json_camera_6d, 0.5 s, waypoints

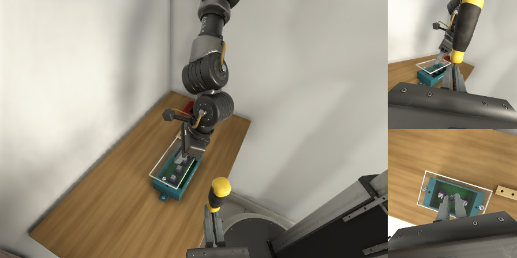R -46 83 599, -44 63 64, -7 -74 67, 13. L 36 177 433, -7 -73 68, 99 1 11, 5. Camera 1326, 10 -67 -73
{"right": {"position": [-0.046, 0.083, 0.599], "rotation": [-0.894, -0.255, -0.368, -0.067, -0.736, 0.674], "gripper": 0.013}, "left": {"position": [0.036, 0.177, 0.433], "rotation": [0.093, -0.679, -0.728, 0.993, 0.013, 0.114], "gripper": 0.005}}

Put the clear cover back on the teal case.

{"right": {"position": [-0.039, 0.097, 0.607], "rotation": [-0.894, -0.255, -0.369, -0.069, -0.735, 0.675], "gripper": 0.000}, "left": {"position": [0.036, 0.177, 0.433], "rotation": [0.093, -0.678, -0.729, 0.993, 0.013, 0.114], "gripper": 0.000}}
